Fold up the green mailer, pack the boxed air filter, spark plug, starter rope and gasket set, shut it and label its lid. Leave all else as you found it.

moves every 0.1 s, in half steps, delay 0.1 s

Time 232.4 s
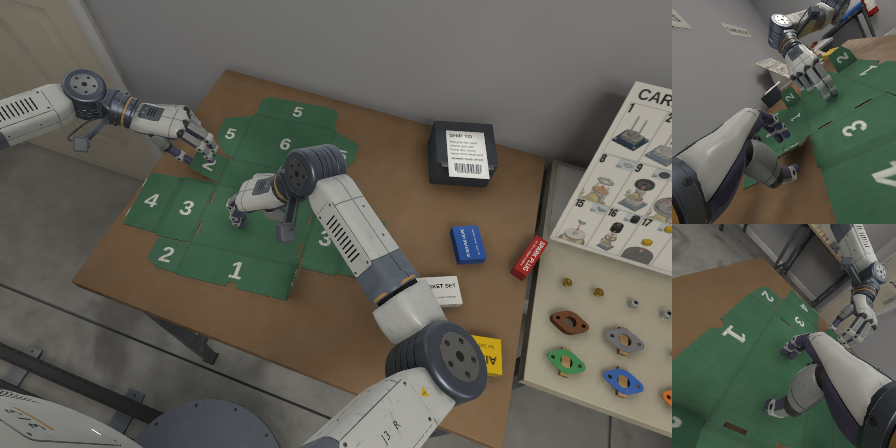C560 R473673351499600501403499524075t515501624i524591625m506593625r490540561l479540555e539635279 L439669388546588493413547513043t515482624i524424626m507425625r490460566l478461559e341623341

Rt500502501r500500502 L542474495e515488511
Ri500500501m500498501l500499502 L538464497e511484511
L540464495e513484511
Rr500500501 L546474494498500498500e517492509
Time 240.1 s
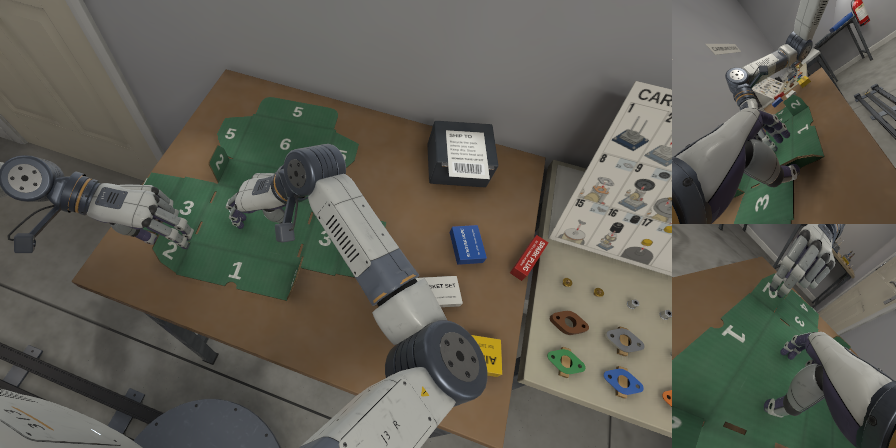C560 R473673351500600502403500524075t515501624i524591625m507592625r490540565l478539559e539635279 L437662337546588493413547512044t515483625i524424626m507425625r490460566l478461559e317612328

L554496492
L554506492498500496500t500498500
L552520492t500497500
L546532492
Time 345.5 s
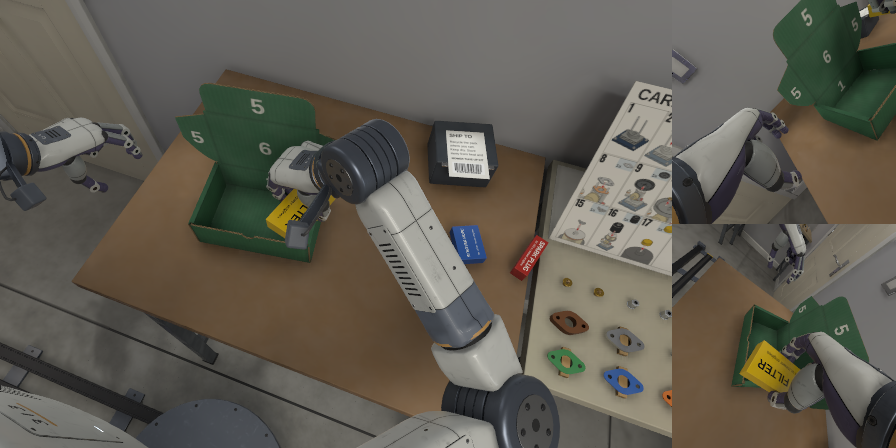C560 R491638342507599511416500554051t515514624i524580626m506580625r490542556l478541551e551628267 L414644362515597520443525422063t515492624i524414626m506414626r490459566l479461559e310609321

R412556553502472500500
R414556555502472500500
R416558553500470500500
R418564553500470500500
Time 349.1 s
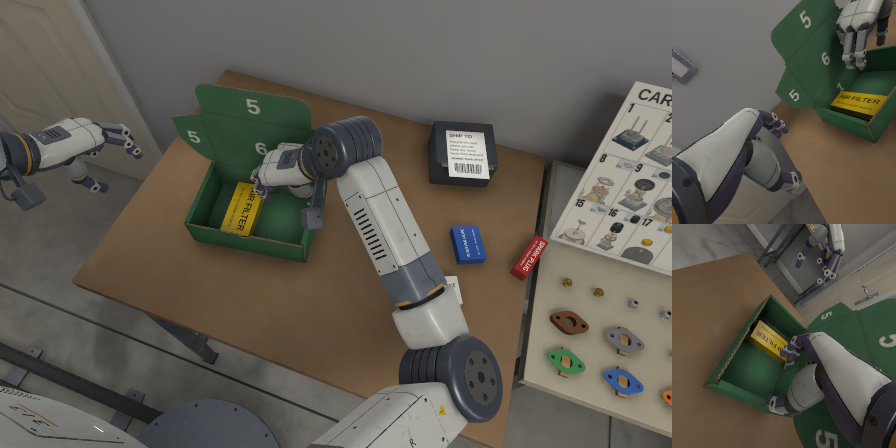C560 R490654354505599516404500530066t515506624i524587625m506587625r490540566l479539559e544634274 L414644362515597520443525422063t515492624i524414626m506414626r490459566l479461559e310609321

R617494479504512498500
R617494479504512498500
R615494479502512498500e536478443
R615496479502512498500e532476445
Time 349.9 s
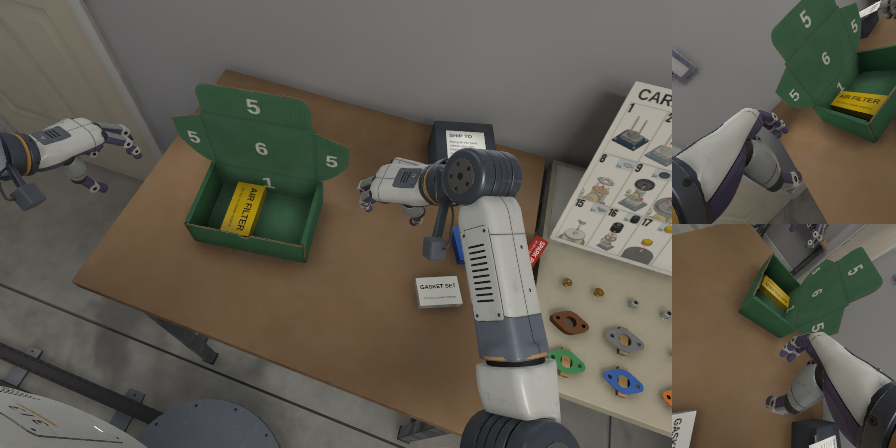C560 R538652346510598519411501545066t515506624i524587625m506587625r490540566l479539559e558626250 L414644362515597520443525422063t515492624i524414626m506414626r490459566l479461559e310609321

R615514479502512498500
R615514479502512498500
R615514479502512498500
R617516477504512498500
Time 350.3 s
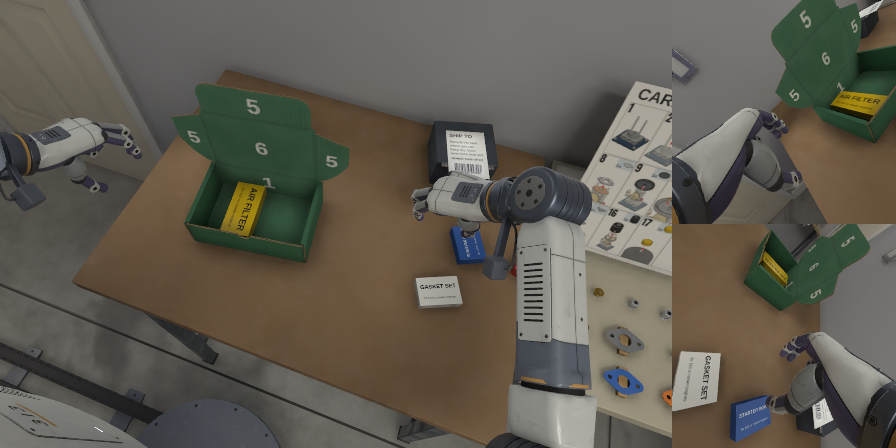C560 R560655342513597520415501552066t515506624i524587625m506587625r490540566l479539559e560624245 L414644362515597520443525422063t515492624i524414626m506414626r490459566l479461559e310609321

R613514479504512498500
R615514479504512498500
R613512479502512498500
R615514479502512498500
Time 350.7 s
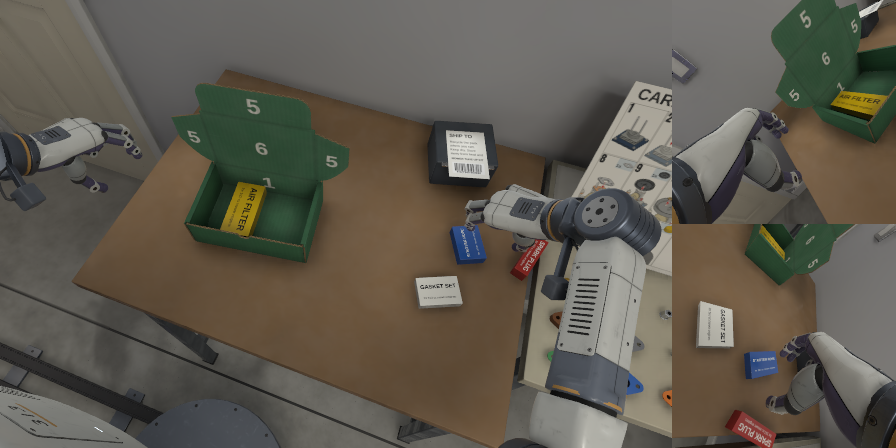C560 R580657338515597521419500558066t515506624i524587625m506587625r490540566l479539559e561623245 L414644362515597520443525422063t515492624i524414626m506414626r490459566l479461559e310609321

R597512482502510498500
R557508489
hold
hold
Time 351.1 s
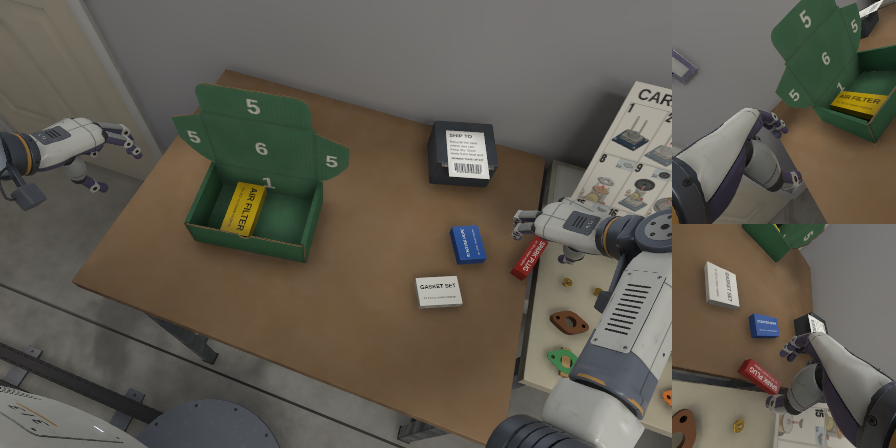C560 R598660334516596521423499563066t515506624i524587625m506587625r490540566l479539559e561620250 L414644362515597520443525422063t515492624i524414626m506414626r490459566l479461559e310609321

hold
R500516502t500503500i500496500m500496500
R500534504500498498500t500505500i500495500m500495500
R498546504i500495500m500495500
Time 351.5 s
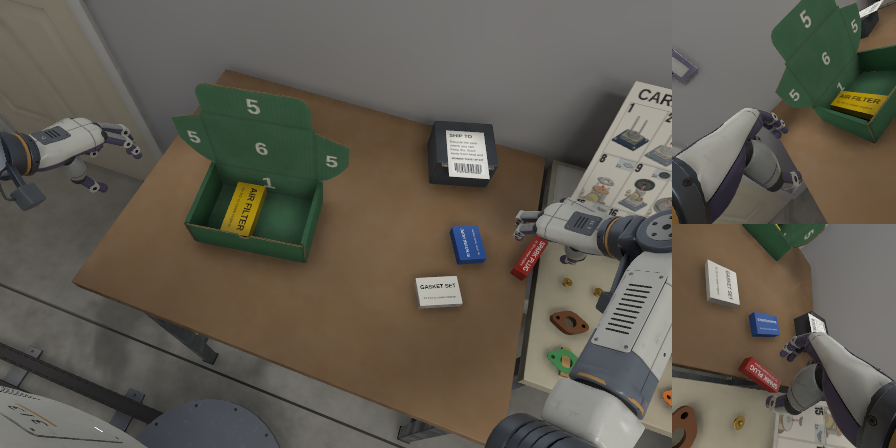C560 R598660334517596521423500563064t515507624i524586625m506587625r490540566l479539559e561620250 L414644362515597520443525422063t515492624i524414626m506414626r490459566l479461559e310609321

R496544502500496500500t500504500i500495500m500495500
R498544502500496500500t500504500i500495500m500495500
R498540502t500504500i500495500m500495500
R498528502t500504500i500495500m500495500
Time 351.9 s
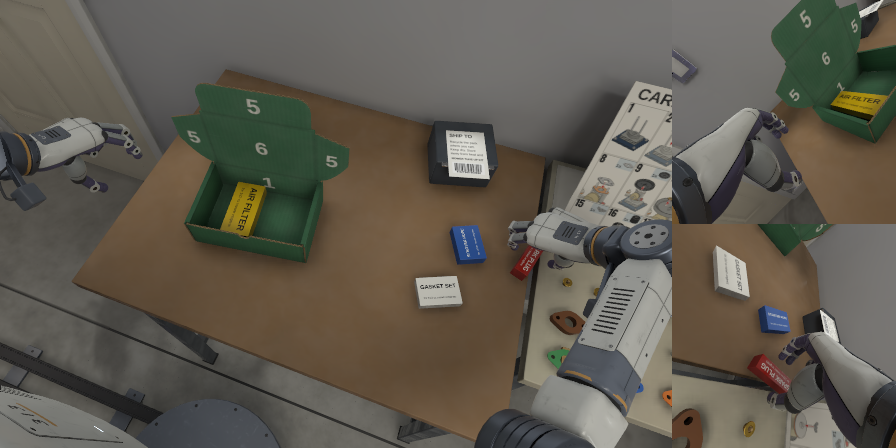C560 R598669335517596522421500562052t515512624i524579625m506580626r490540566l479539559e559623251 L414644362515597520443525422063t515492624i524414626m506414626r490459566l479461559e310609321

R500512500t500504500i500495500m500495500
Rt500504500i500495500m500494500
Rt500504500i500495500m500495500
Rt500504500i500495500m500494500
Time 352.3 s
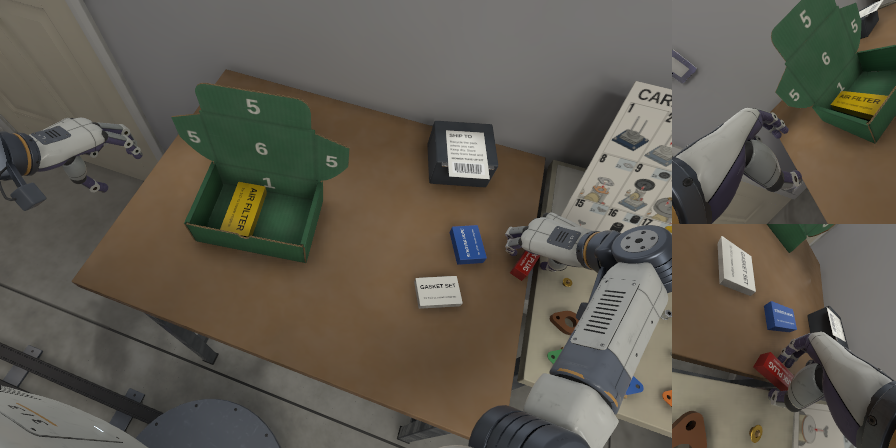C560 R598673335517596522421500561040t515518624i524572625m506572626r490540566l479539559e558624252 L414644362515597520443525422063t515492624i524414626m506414626r490459566l479461559e310609321

Rt500505500i500495500m500494500
Rt500505500i500495500m500494500
Rt500505500i500495500m500494500
Rt500505500i500495500m500494500
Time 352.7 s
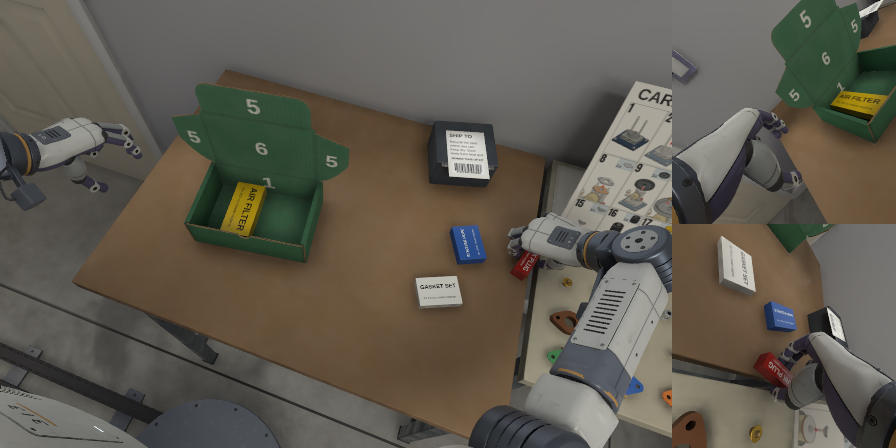C560 R598673335517596522421500561029t515522625i524567625m506566626r490540566l479539559e558624252 L414644362515597520443525422063t515492624i524414626m506414626r490459566l479461559e310609321

Rt500505500i500495500m500494500
Rt500501500i500494500m500499500
Rt500504499i500498500m500498499
Rt501510498i499498499m500496498r500500499l500500499
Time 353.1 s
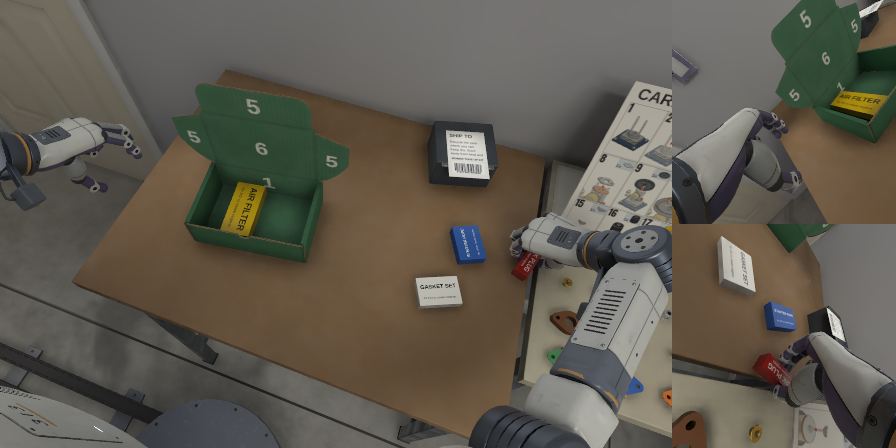C560 R598672335517596522421500561022t515524625i524562626m506561626r490540566l479539559e558624252 L414644362515597520443525422063t515492624i524414626m506414626r490459566l479461559e310609321

Rt501514496i499496498m500494497r500500497l500500497
Rt501514497l501500497
Rt501514497i499493498m499493497r500500497
Rr500500497l501501498
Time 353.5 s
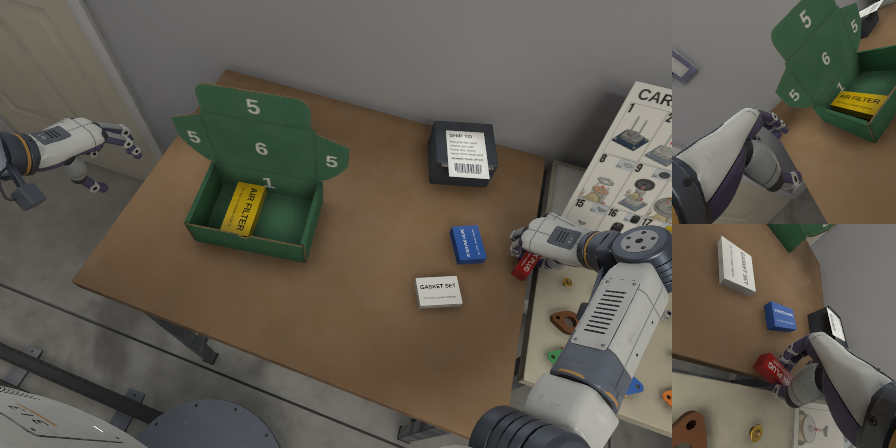C560 R598673335517596522421500561020t515526624i524562626m507561626r490540563l479539557e558624252 L414644362515597520443525422063t515492624i524414626m506414626r490459566l479461559e310609321

R486484501500496500500l500500498e507492487
R462458505500490500500r500500497l500500498
R432442507500486500500l500500498
R404452510500486500500r500501497l500501498
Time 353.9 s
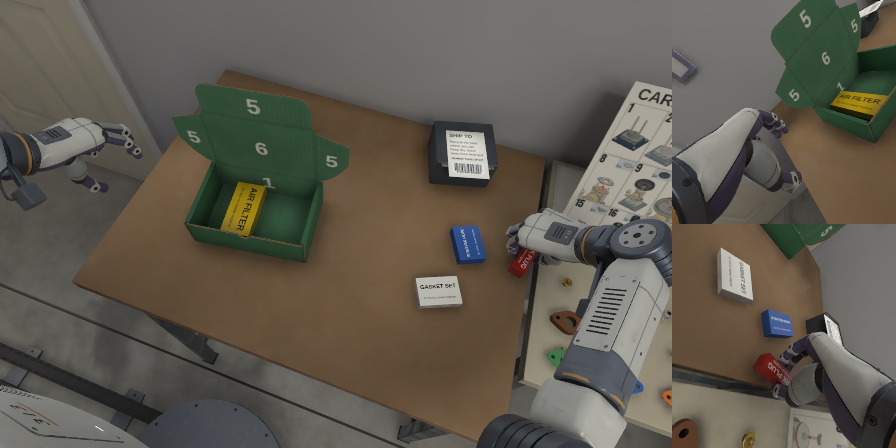C560 R594668336516596522419500558020t515526625i524562626m506561626r490540560l479539554e560623250 L414644362515597520443525422063t515492624i524414626m506414626r490459566l479461559e310609321

R387468511500488500500
R385478511500490500500
R385478513500492502500r500501499l500501499
R383478513500492502500
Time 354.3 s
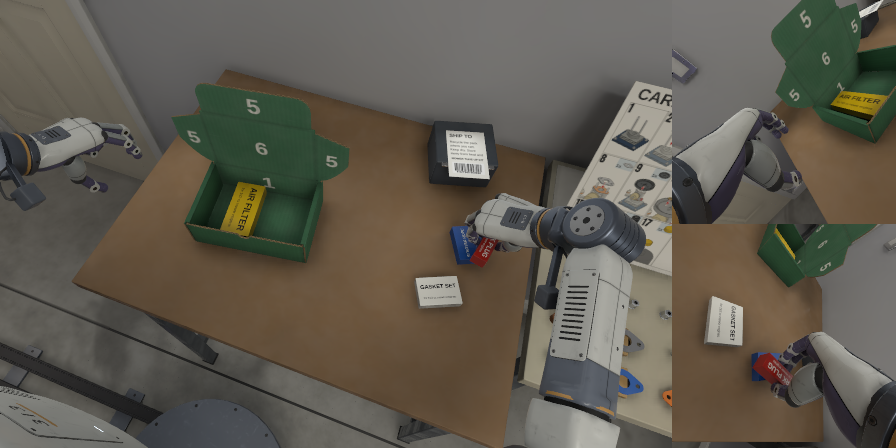C560 R572661338515596523414501552020t515526625i524562626m506561626r490541558l479540552e560625243 L414644362515597520443525422063t515492624i524414626m506414626r490459566l479461559e310609321

R385478513500490502500
R385480511500490500500r499501499l500501499e498504504
R385478513500490500500e497502510
R385478513500490502500
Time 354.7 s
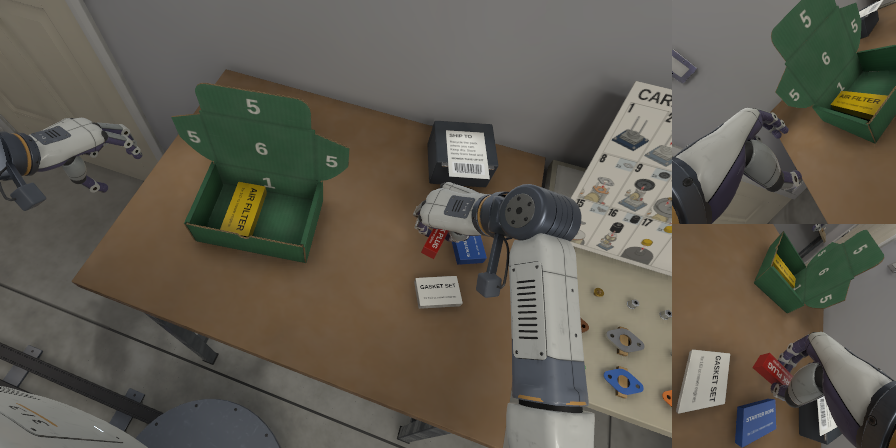C560 R550657340514596524411501546020t515526625i524562626m506561626r490542557l478542551e560627242 L414644362515597520443525422063t515492624i524414626m506414626r490459566l479461559e310609321

R383476513500490502500
R383478511500490502500
R385478513500492500500
R385478513500490500500
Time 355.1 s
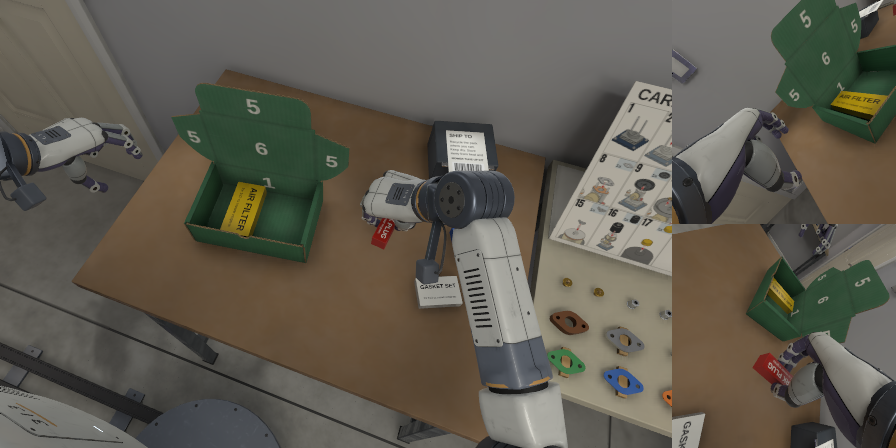C560 R524653343512596525408501540020t515526625i524562626m506561626r490542556l478542551e558629248 L414644362515597520443525422063t515492624i524414626m506414626r490459566l479461559e310609321

R383480513500490500500
R383484515500490502500
R385494521500492502500
R388504529500490500500
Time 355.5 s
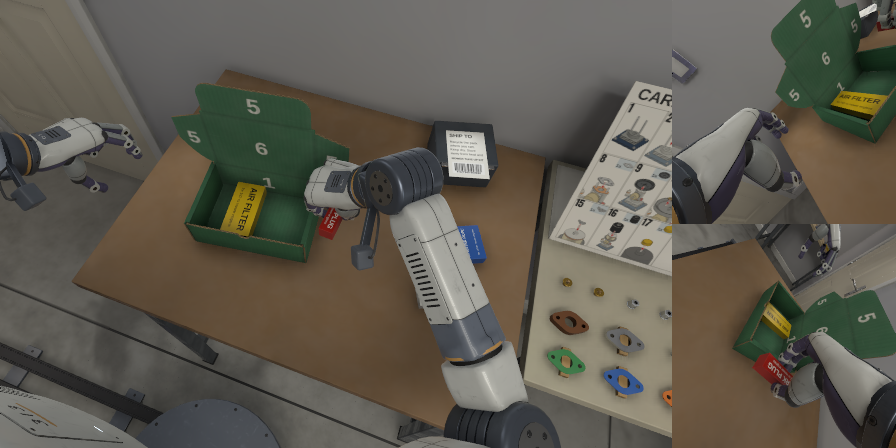C560 R502649346510596526406501534020t515526625i524562626m506561626r490542556l478542551e552632260 L414644362515597520443525422063t515492624i524414626m506414626r490459566l479461559e310609321

R388516533500490500500
R389522537500490500500
R389524537500490502500
R389524537502490502500
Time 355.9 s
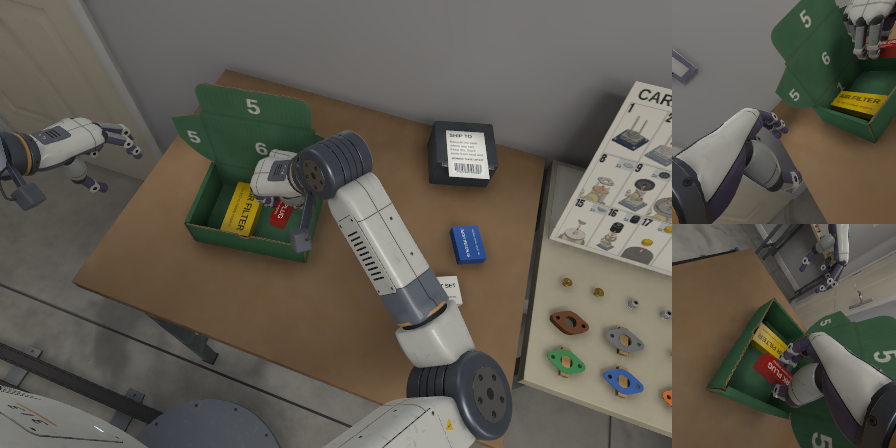C560 R480653353508596526404501528020t515526625i524562626m506561626r490542556l478542551e542636274 L414644362515597520443525422063t515492624i524414626m506414626r490459566l479461559e310609321

R400534534502490500500
R416552529502490500500
R443558519500492500500
R473544508
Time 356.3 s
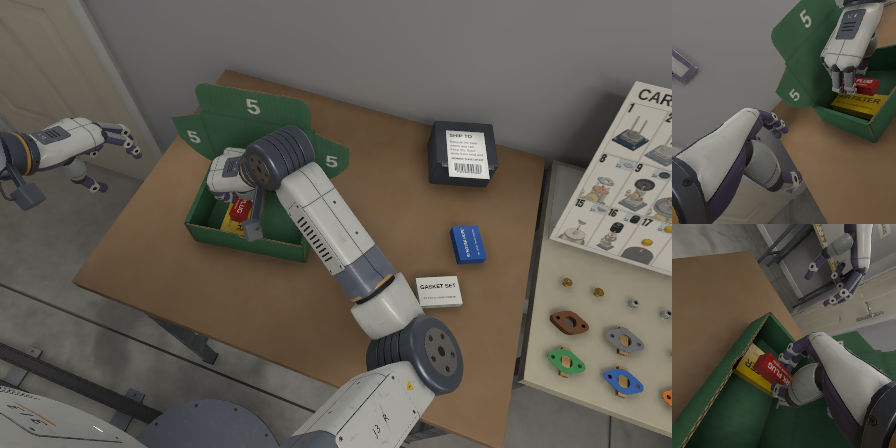C560 R464661358507596527402501522020t515526625i524562626m506561626r490542556l478542551e533639282 L414644362515597520443525422063t515492624i524414626m506414626r490459566l479461559e310609321

R494526500
R502518498
R502514500
hold
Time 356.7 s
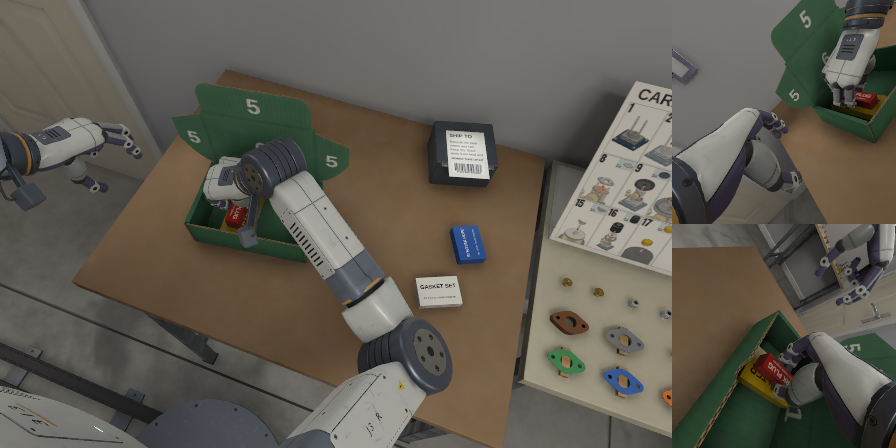C560 R462666358506596527402500521020t515526625i524562626m506561625r490542556l478542551e531642282 L414644362515597520443525422063t515492624i524414626m506414626r490459566l479461559e310609321

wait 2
Rt500507499i499497499m500497499
Rt500501500i500500501m500499500
Rt500498500i500502500m500502500
Rt500496500i500504500m500504500
Rt500491499i500512499m500513499r500499502l500499501
Rt500480499i501527499m500520500r501497503l501498505
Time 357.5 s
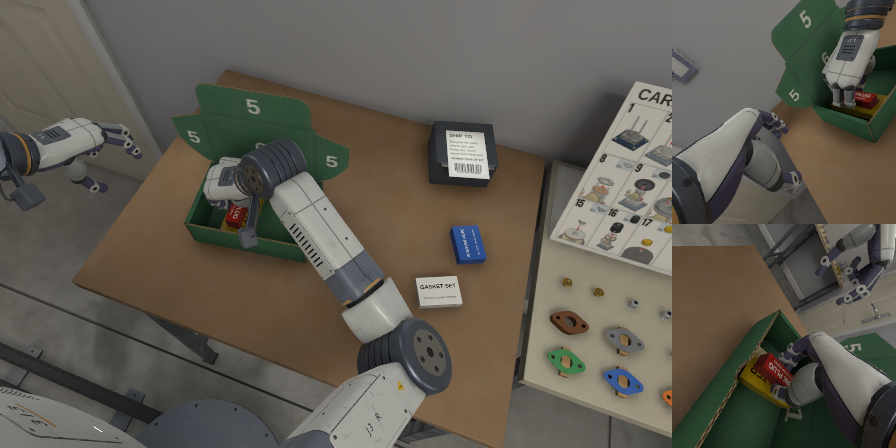C560 R462666359506596527402500521025t515524625i524563626m506563626r490542556l478542551e531642281 L414644362515597520443525422063t515492624i524414626m506414626r490459566l479461559e310609321

R500502500i501530499m500523500r500499506l500499503
Ri500523498r500500504l501499505
Rt500496500i499505500r500499503l501499504
Ri499496501r500500502
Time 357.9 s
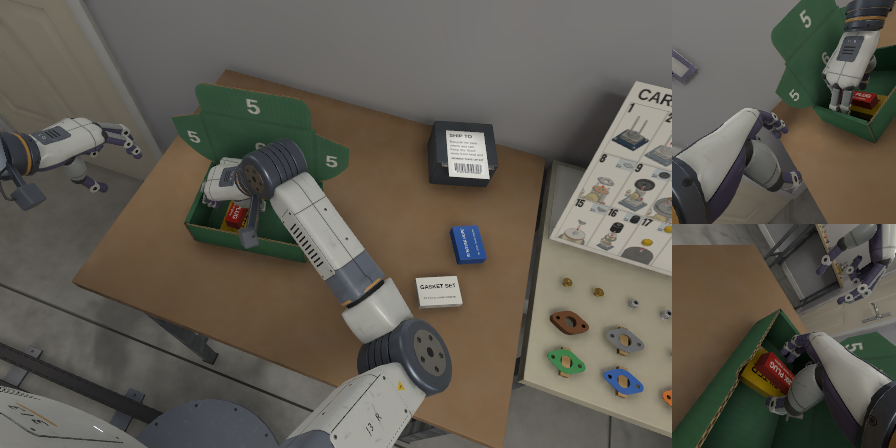C560 R462667359506596527402500521072t515504624i524595624m506588625r490540562l478540556e531642281 L414644362515597520443525422063t515492624i524414626m506414626r490459566l479461559e310609321

Rr500500502l500499502
Rr500500502
R500488500m500502500r500500502l500500501
R500470500
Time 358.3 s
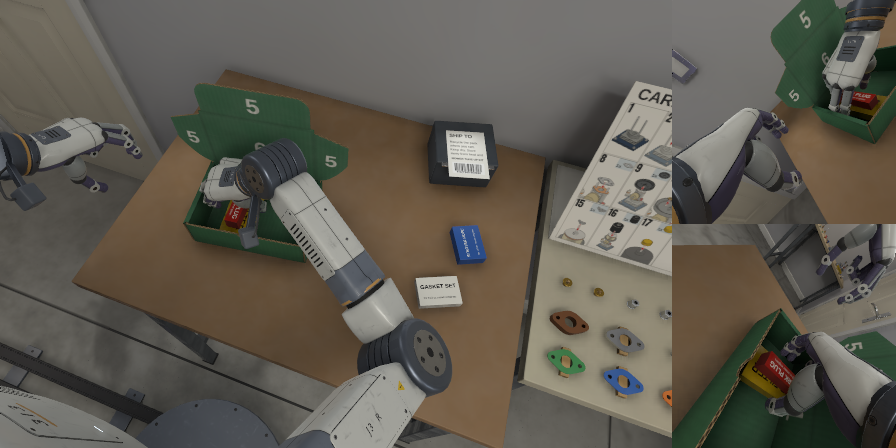C560 R462667359506596527402500521071t515504624i523590625m506589625r490540564l478539559e531642281 L414644362515597520443525422063t515492624i524414626m506414626r490459566l479461559e310609321

R500454500m500501500r500501501
R498448500
R522456496500498500500m500499500
R561470489502494500500
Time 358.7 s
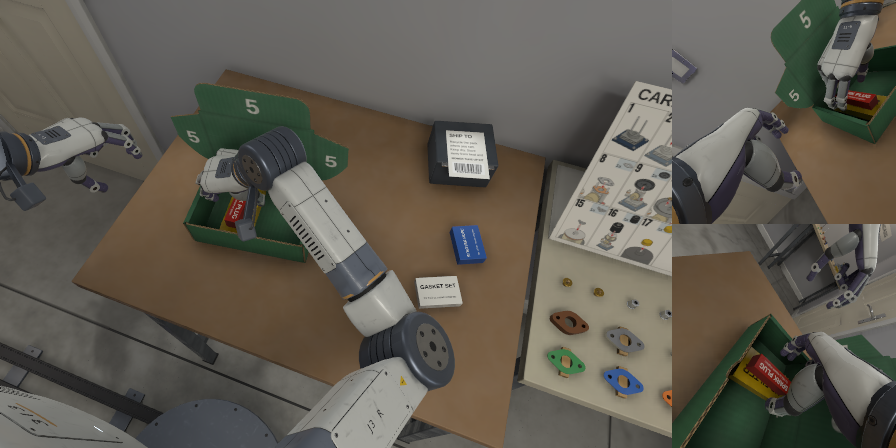C560 R462659359506596527402500521071t515504624i523590625m506590625r490540566l479539559e531639283 L414644362515597520443525422063t515492624i524414626m506414626r490459566l479461559e310609321

R599486484504492500500
R613492481504492500500
R615492481504492500500
R613492481504492500500
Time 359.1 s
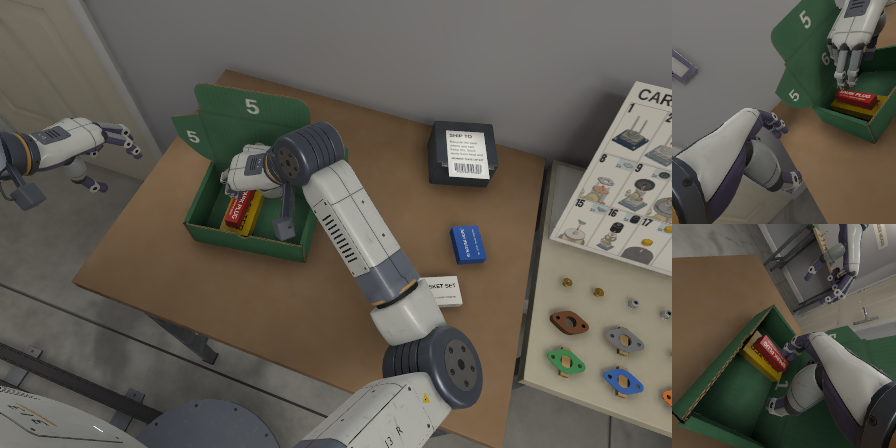C560 R481655356505595530401500516071t515504624i523590625m506590625r490540566l479539559e542636274 L414644362515597520443525422063t515492624i524414626m506414626r490459566l479461559e310609321

R611492481504492500500
R615492481502492500500
R613494481502492500500
R613496483504492500500
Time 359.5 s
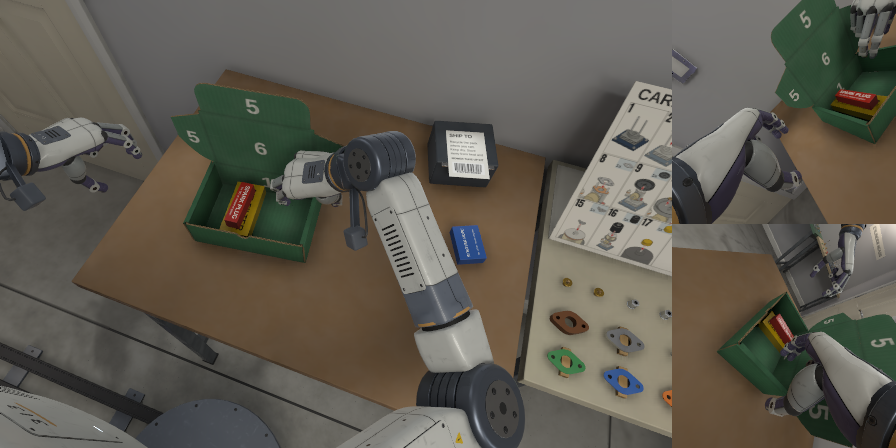C560 R502653352503595532401500511071t515504624i523590625m506589625r490540566l479539559e550633264 L414644362515597520443525422063t515492624i524414626m506414626r490459566l479461559e310609320

R611500483504492498500
R611504483504492498500
R611510481504490498500e522480468
R613516481504490500500e520482472
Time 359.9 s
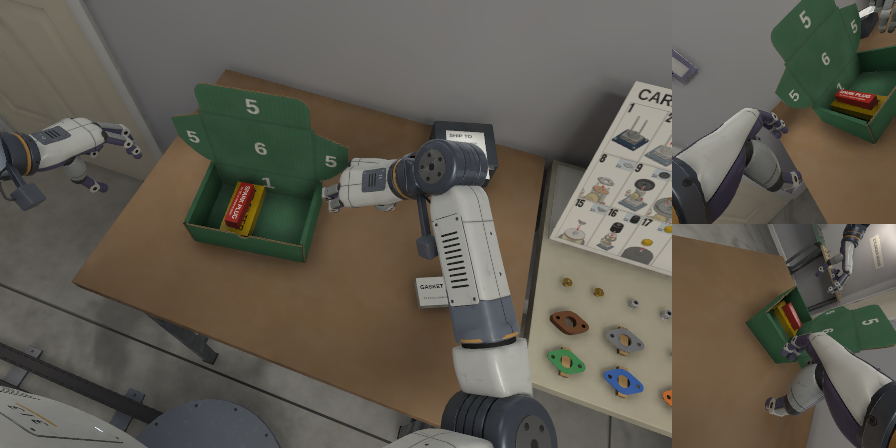C560 R524653349502594535400500505071t515504624i523590625m506589625r490540566l479539559e555629257 L414644362515597520443525422063t515492624i524414626m506414626r490459566l479461559e310609321

R613518481504492500500
R613518481504492500500
R611516483504492498500
R611516483504492498500
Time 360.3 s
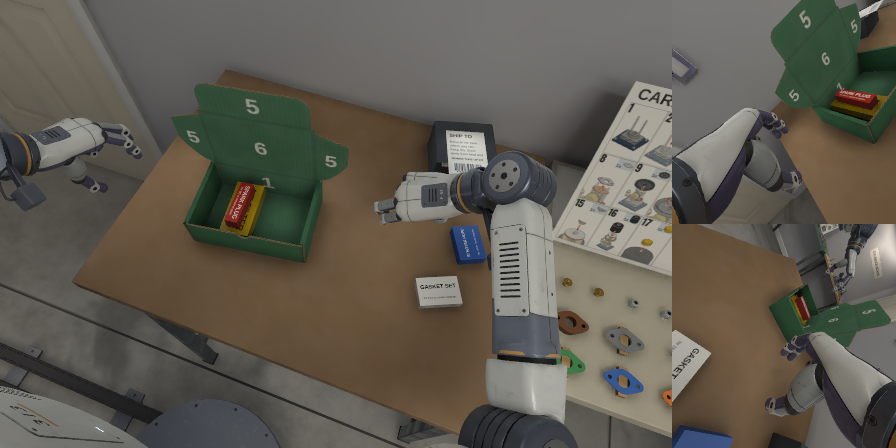C560 R543656346500593538400500500071t515504624i523590625m506589625r490540566l479539559e557627254 L414644362515597520443525422063t515492624i524414626m506414626r490459566l479461559e310609321

R611516483504492498500
R611518481502492500500
R587514485502494500500
R548508492
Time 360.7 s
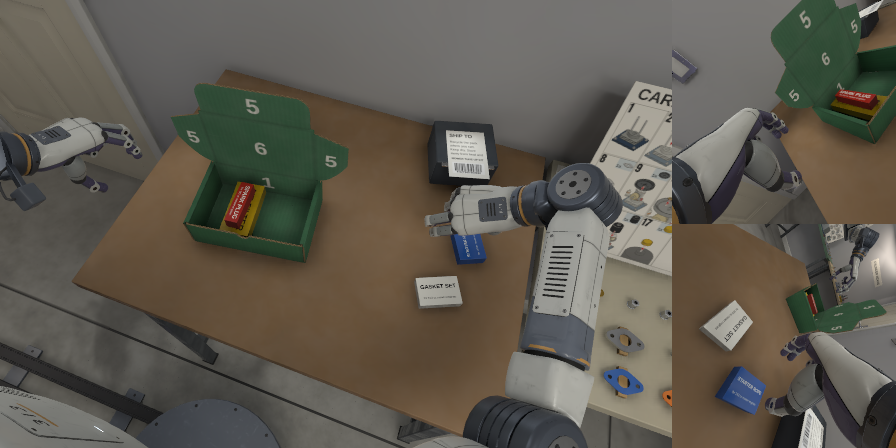C560 R565659342498592540400500494071t515504624i523590625m506589625r490540566l479539559e558624256 L414644362515597520443525422063t515492624i524414626m506414626r490459566l479461559e310609321

R512502499
hold
R500500500500500498500
hold
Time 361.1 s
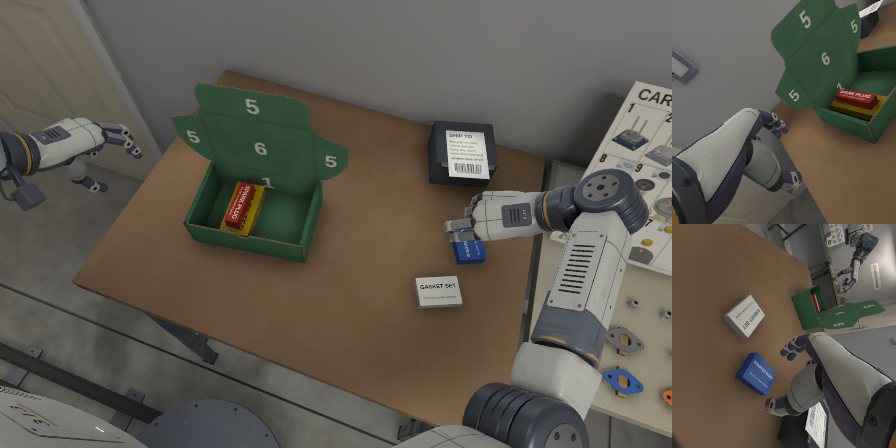C560 R571660341497591541400500493071t515504624i523590625m506589625r490540566l479539559e557623258 L414644362515597520443525422063t515492624i524414626m506414626r490459566l479461559e310609321

R500504500t500506500i500495500m500495500
R500518500
R500532500500498500500m500495500
R500544500t500505500i500495500m500495500
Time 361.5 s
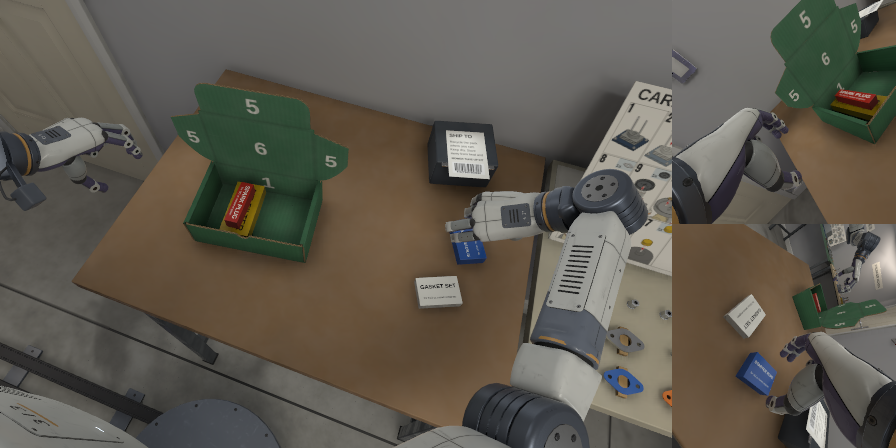C560 R571661341497591541400501493063t515508624i523586625m506586625r490540566l479539559e557623258 L414644362515597520443525422063t515492624i524414626m506414626r490459566l479461559e310609321

R500544500500498500500t500505500m500495500
R500546500i500495500m500495500
R500542500500498500500t500504500i500495500m500495500
R500528500t500504500i500495500m500495500
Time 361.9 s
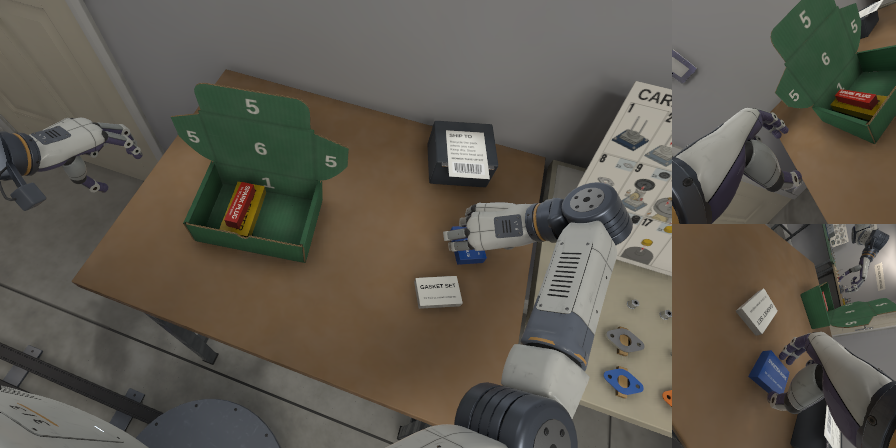C560 R571671341497591541400500491051t515513624i523580625m506579625r490540566l479539559e555626260 L414644362515597520443525422063t515492624i524414626m506414626r490459566l479461559e310609321

Rt500504500i500495500m500495500
Rt500499500i501495500m500500499
Rt500501500i501500500m500499500
Rt501506499i500498499m500497499r500500499l500500499
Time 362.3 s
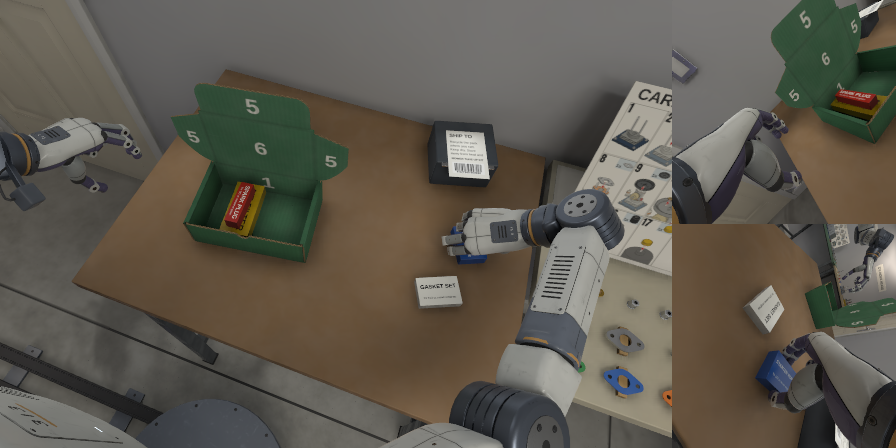C560 R571673341496591541400500491048t515514624i523577626m506577626r490540566l479539559e555627260 L414644362515597520443525422063t515492624i524414626m506414626r490459566l479461559e310609321

Rt501512499i500497499m500494499r500500497l500500497
Rt501513499i500495500l501500497
Ri500495500m500494499r500500497
Ri500494500m500493499r500500497l501501498
